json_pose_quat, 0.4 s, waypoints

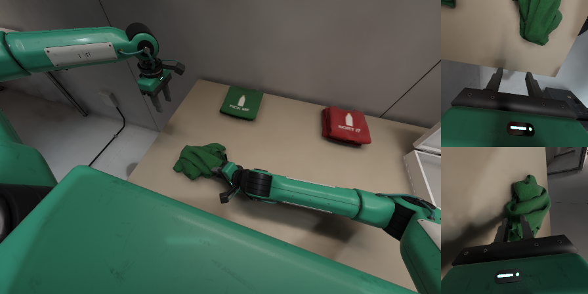R 399 143 856, 24 73 -64, 19 61 77, 26. L 509 387 1044, 0 0 -100, -100 -1 0, 51. Base. Head 20 55. Camera 122 27 1468, 54 20 -82, 34 -94 0
{"right": {"position": [0.399, 0.143, 0.856], "rotation": [0.068, 0.136, 0.894, 0.422], "gripper": 0.026}, "left": {"position": [0.509, 0.387, 1.044], "rotation": [0.002, -0.710, 0.704, -0.001], "gripper": 0.051}, "base": [0.000, 0.000, 0.000], "head": [0.349, 0.961]}

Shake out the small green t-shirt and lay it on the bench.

{"right": {"position": [0.404, 0.160, 0.842], "rotation": [0.069, 0.137, 0.894, 0.422]}, "base": [0.000, 0.001, 0.000]}
